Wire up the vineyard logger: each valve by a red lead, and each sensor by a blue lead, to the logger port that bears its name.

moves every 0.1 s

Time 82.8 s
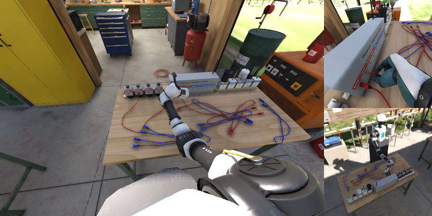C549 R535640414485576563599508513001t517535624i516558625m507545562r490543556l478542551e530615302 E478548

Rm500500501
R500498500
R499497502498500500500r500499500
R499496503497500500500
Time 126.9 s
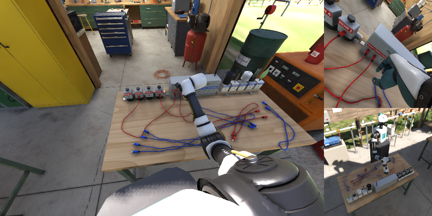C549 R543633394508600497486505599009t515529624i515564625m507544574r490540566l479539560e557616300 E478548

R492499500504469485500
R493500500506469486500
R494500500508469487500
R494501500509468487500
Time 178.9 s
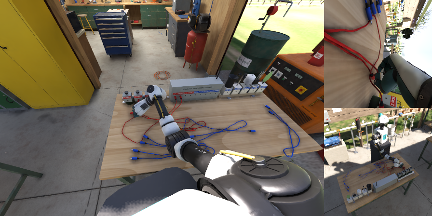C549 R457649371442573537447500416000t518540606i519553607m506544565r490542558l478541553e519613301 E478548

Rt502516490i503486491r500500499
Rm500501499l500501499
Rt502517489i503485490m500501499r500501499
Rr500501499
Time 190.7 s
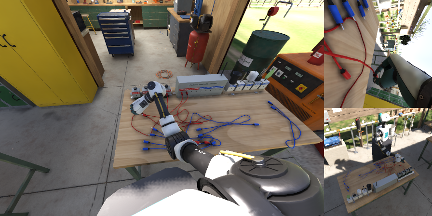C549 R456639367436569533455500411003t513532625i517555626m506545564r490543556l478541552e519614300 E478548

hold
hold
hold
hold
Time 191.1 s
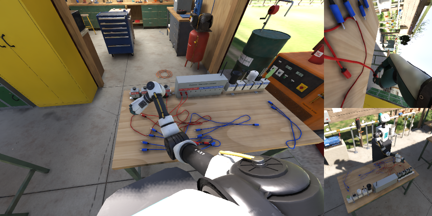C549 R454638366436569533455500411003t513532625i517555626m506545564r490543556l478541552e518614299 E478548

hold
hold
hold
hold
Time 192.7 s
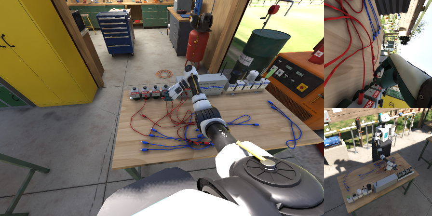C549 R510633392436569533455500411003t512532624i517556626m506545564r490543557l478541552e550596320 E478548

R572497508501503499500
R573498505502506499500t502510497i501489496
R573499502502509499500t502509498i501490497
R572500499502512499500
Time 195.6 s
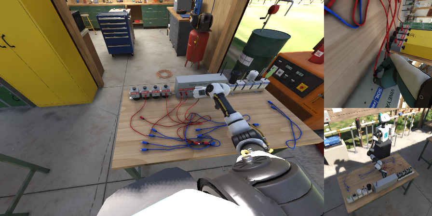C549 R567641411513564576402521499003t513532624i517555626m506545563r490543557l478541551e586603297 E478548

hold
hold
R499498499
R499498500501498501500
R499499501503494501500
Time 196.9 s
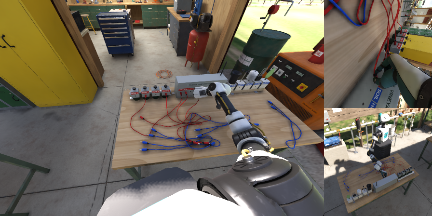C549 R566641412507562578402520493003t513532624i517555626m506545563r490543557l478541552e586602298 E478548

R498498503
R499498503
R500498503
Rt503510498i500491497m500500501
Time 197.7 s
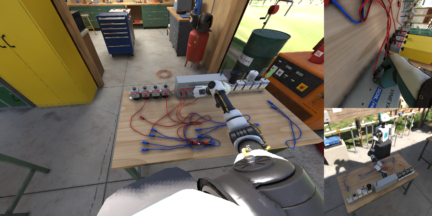C549 R566641413507563577402520492003t514532625i516555626m506545564r490543557l478541552e584602301 E478548

Ri503485494
R499498500t502516495i503483493l500501499
Rt502521493i504478491
Rt503525491i504476489
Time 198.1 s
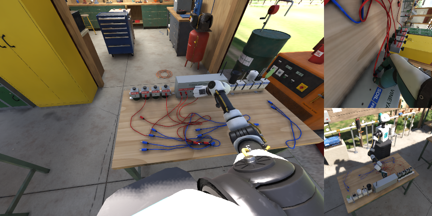C549 R566641413507563577402520492002t514532624i516555626m506545563r490543556l478542551e584602301 E478548

Rt503528489i505472487
Rt504530487i506471485
hold
R499498502
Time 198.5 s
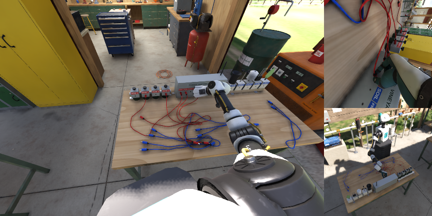C549 R566641414507563577402520492002t513533624i516555626m506545563r490543556l478542551e584602301 E478548

R499498504
R499497505
R499497506
hold
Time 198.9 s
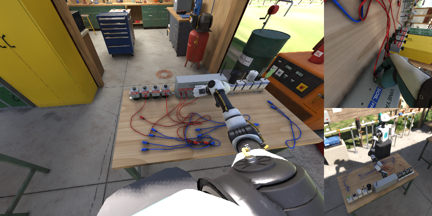C549 R566640415507563577402520492001t514533624i516555626m506545563r490543556l478542551e583602303 E478548

hold
R500498504t503529488
hold
R500498501
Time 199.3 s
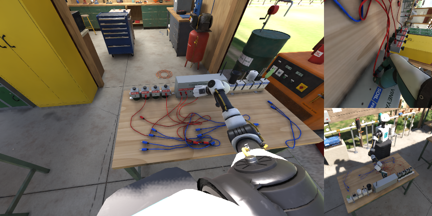C549 R566641415507564577402520492001t514533624i516555626m506545563r490543556l478542551e582602303 E478548

R499497498t502523491i504476489
R499498497t501509498i502491497
R499498498t501499500i500501500
Rt501497500i499503500
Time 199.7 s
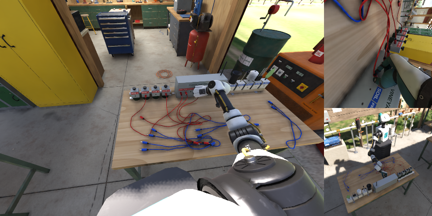C549 R566641414507563577402520492003t513532625i517556626m506545563r490543556l478542551e584602301 E478548

Rt501496500i499505500
Rt501494500i498509499m500500502r500499502l500499501
Rt501497500m500499507r500498506l501498505
Rt501501500i499504499m500499505r500499504l500498504
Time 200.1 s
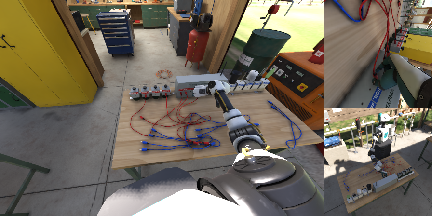C549 R566640414507563577402520492012t514526624i515564626m507544565r490542558l478541552e584602301 E478548

Rm500497505r500499503l501498506
R500498495500498500500i500499500m500499504r500498504
R502499492499497500500l501499504
R503499489499496499500t500501500m500500502
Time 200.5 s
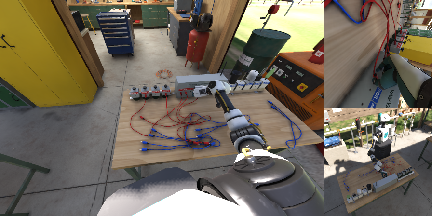C549 R566641413506563577403520490009t515529624i515565625m507542571r490539564l479539558e585601300 E478548

R503499489499497500500m500501502r500500502
hold
R500498496500499500500r500501501
Rm499501501r500501501
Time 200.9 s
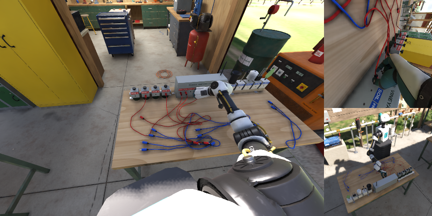C549 R567641410503564577403520487009t515530624i515564625m507543573r490539565l479539559e587600299 E478548

hold
hold
R500498500m500500501
R501498501t500505500i500495500
hold
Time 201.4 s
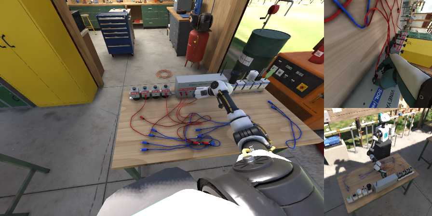C549 R567641411503564577403521487008t515531624i515564626m506543574r490540566l479539559e587600299 E478548

Rt500505500i501494500
R499498499t500505500i501494500
Rt500505500i501495500
Rt500505500i501494500
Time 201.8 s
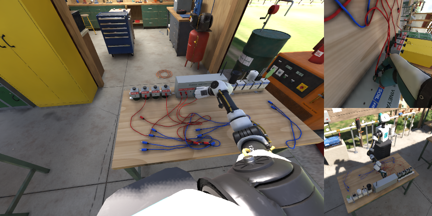C549 R568641411503564577403521487000t515536625i516557626m506543574r490540566l479539559e587600299 E478548

Rt500501499i500497499
Rt501506498i501493497m500500499r500500499
Rt501511496i502489495m500500497r500500497l500500498
Rt501514495i502486495l501500497
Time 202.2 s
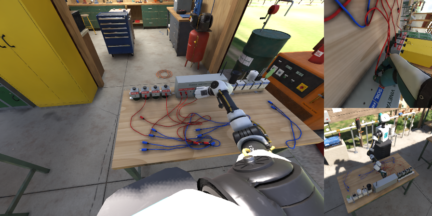C549 R568641411503564577403521487000t515537624i517555625m506544573r490540565l479539559e587600300 E478548

Rm500500497r500500497
R499498499m500500497r500500497l501501497
R499497501m500500497r500500497
R498497504m500500497r500500497l500500498
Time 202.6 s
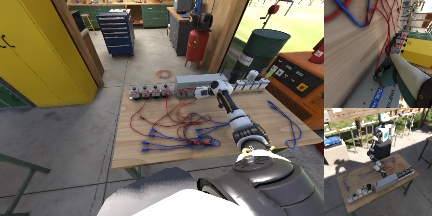C549 R568641411503564577403520487000t515538624i516555626m506544569r490540561l479539555e587600300 E478548

R498497506m500500497r500500497l500500498
R499497509
R499496511m500500497r500501498l500501498
R499496513
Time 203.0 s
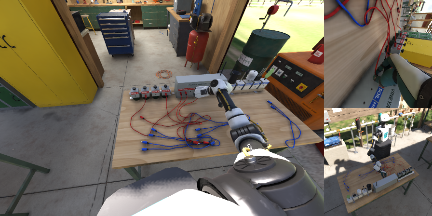C549 R567641413503565576403520487000t516537624i516554625m506544566r490540558l479540553e584600303 E478548

R498496514m500500497r500501498
R498497512
R499496511m500501498r499501499l500501499
hold
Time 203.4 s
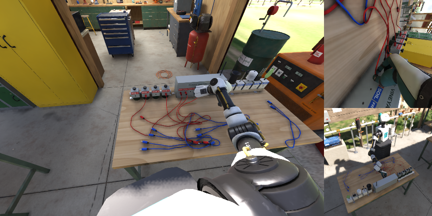C549 R567641414503565576403520486000t517537624i516554626m506544563r490541557l479540552e583600305 E478548

R500497511
Rr500502499l500501499
R500497507t500516495i503484494
R500497500t500517494i503484493
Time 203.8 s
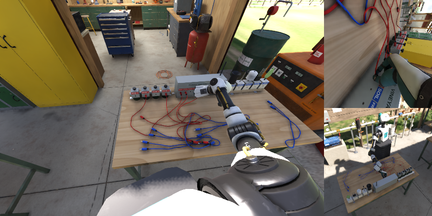C549 R567641414503565576403520486000t517538624i516554626m506545563r490543556l478542551e583600305 E478548

R500498497t500515495i502486494m500500501r500500501l500500501
Rt499505498i500495497m500498503l501499504
Rt499495500i499505500m500500506r500499505l501497507
Rt499492500i499509500m500499506r500498505l501498507
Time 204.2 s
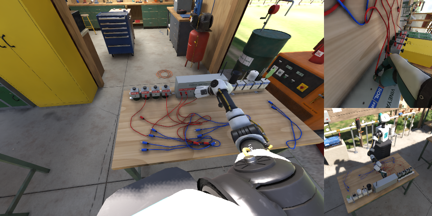C549 R567641412503564576403520487000t516537624i516556625m506544566r490543558l478540554e585600301 E478548

Rt499491500i499509500
Rt500494500i499507500m500500502r500500502l500500502
R499498498t500498500i499502500m500500502r500500502l500500501
Rm500500502r500500502
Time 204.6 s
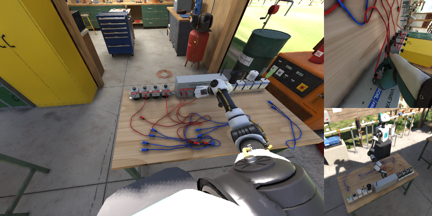C549 R567640412503564577403521487010t515529624i515565625m506544571r490541562l478539559e585600301 E478548

R497495494i500499500m500500502r500500502
R493490488m500500502r500500502
R482486479500497501500m500500502
R469486471499492502500m500500502r500499501
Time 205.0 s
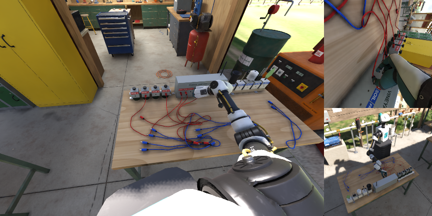C549 R565638409503564577403520486010t515529624i515564625m506543573r490541565l478539559e589600297 E478548

R456490466498488503500r500499501
R447495465498486503500
R443498466498485503500
R441499467498484504500
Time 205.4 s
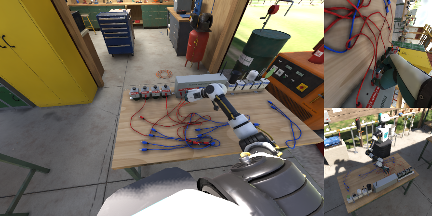C549 R546636396488566574406517470009t515529624i515564625m507543574r490540566l478539559e591603292 E478548

R441499468497484504500
R442500469497484503500
R441499469497484503500
R441499469497484503500
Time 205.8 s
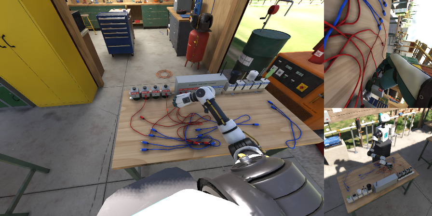C549 R523636383470567568414511450009t515529624i515564625m507543574r490540566l478539559e582611291 E478548

R441499469497484503500
R442500469496484503500
R441500468496484503500
R441500469496484502500
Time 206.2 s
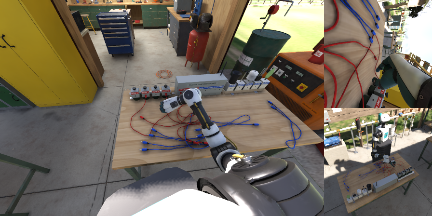C549 R501637371454568556426505433009t515529624i515564625m507543574r490540566l478539559e565620290 E478548

R443502471497485502500
R445505474497486502500
R453511481497489501500
R464515489498493501500
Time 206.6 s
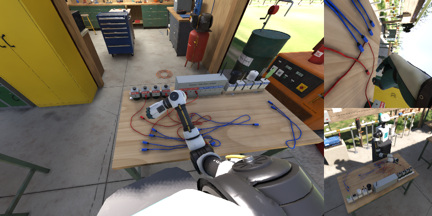C549 R480639361443569544439501421009t515529624i515564625m507543574r490540566l478539559e544625289 E478548

R477514495
R490508498
hold
hold
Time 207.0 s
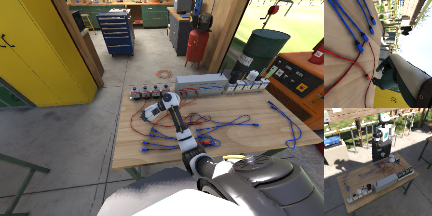C549 R474643360441569542442500419009t515529624i515564625m507543574r490540566l478539559e537625288 E478548

hold
hold
hold
R494504503
R490510506
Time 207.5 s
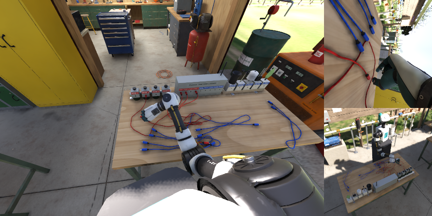C549 R473645360441569542441500419009t515529624i515564625m507543574r490540566l478539559e537625288 E478548

R486515509
R487515509500501499500
R489514507
R494513503
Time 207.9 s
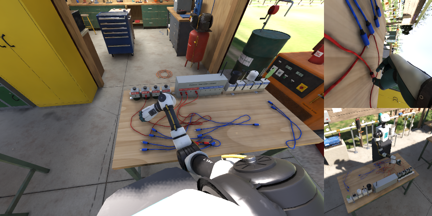C549 R469651364442570542441500419009t515529624i515564625m507543574r490540566l478539559e532623290 E478548

R497511500
R499507499t500504500i500495500
R500503499
R500500499t500504500i500495500
